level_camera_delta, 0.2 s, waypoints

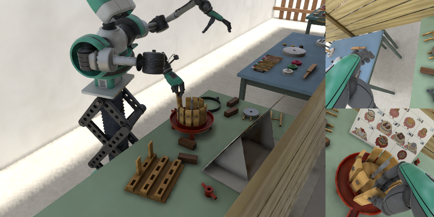R 65 751 1395, 8 100 5, 67 -2 -75, 5, tips 16 35 124, 24 56 125, 7 55 126, -10 43 56, -22 42 51. L 308 503 1698, -1 100 0, -100 -1 -2, 96, tips 15 32 111, 21 -125 111, 4 -125 113, -12 -126 108, -30 -122 88. Base. Camera 1695, -2 52 86, 100 3 0

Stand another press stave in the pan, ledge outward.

R500500499500500500495t501524490i498488495m498487493r500500500l501499501 L500500500t500500500i500500500m500500499r500499500l500500500 B500500500
